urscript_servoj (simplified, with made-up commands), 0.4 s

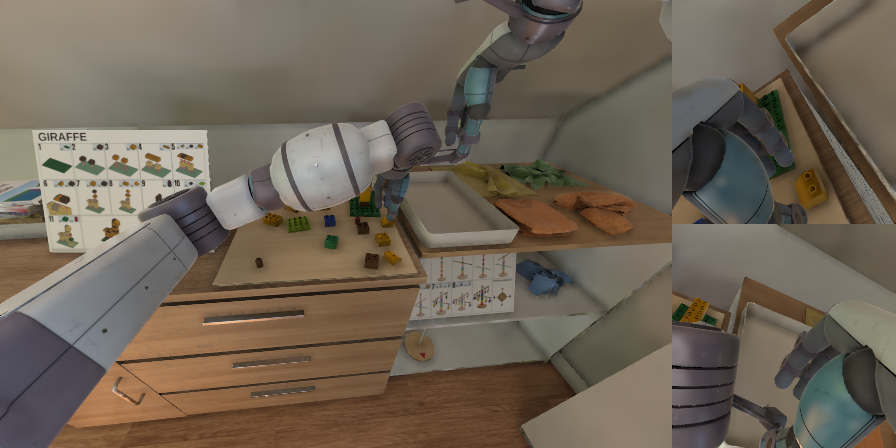R joints 148 46 -84 112 79 -89 66, 721 -121 1132, 0 0 -100, 100 0 0, 44, tips 21 26 154, 30 90 155, 5 90 154. L joints 112 22 -67 101 42 -106 78, 805 -16 920, -1 1 -100, -96 -28 0, 40, tips 22 -28 153, 30 -88 154, 6 -88 154. Torso joints 289. Base. Camera 260 18 1253, 79 16 -59, 20 -98 0
right: servoj([2.5850, 0.7996, -1.4724, 1.9526, 1.3773, -1.5614, 1.1478])
right: rq_move(161)
right: set_thumb([0.021, 0.026, 0.154])
right: set_index([0.030, 0.090, 0.155])
right: set_middle([0.005, 0.090, 0.154])
left: servoj([1.9530, 0.3906, -1.1671, 1.7619, 0.7263, -1.8543, 1.3648])
left: rq_move(170)
left: set_thumb([0.022, -0.028, 0.153])
left: set_index([0.030, -0.088, 0.154])
left: set_middle([0.006, -0.088, 0.154])
set_torso([0.289])
set_base([0.000, 0.000, 0.0000])

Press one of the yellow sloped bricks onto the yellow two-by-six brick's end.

right: servoj([2.5856, 0.7991, -1.4722, 1.9533, 1.3774, -1.5622, 1.1490])
right: set_index([0.030, 0.090, 0.154])
left: servoj([1.9156, 0.3805, -1.1865, 1.7393, 0.6846, -1.7956, 1.3544])
left: rq_move(171)
left: set_index([0.030, -0.089, 0.154])
set_base([0.000, 0.000, -0.0001])
